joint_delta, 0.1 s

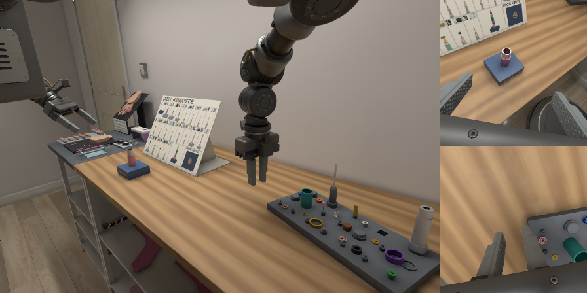R joints 83 71 -116 104 -58 -9 79, 388 -506 97, 0 0 -100, 66 -75 0, 25. L joints 91 41 -123 102 -14 11 72, 542 129 210, 13 -72 -68, -98 -18 0, 110. Torso joints 853. Camera -221 -543 390, 93 21 -31, 20 -98 -5

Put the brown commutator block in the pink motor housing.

R504554479454525526398500 L499500500499500500500500
